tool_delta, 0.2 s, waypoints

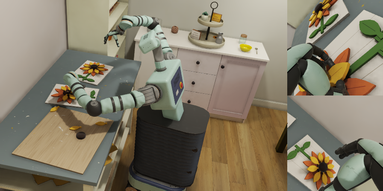R -133 874 1898, 0 100 0, -94 0 34, 81, tips 13 -10 103, 18 89 104, 3 90 105. L -333 1143 1655, 0 100 0, 1 0 -100, 17, tips 13 -18 91, 14 -59 91, 5 -38 54. Base. Camera 1173, 6 56 83, 100 -10 0

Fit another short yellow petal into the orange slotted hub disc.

R500500500500500500500t500500500 L499498504498499500485t500498499i501505498m500500500 B500500500
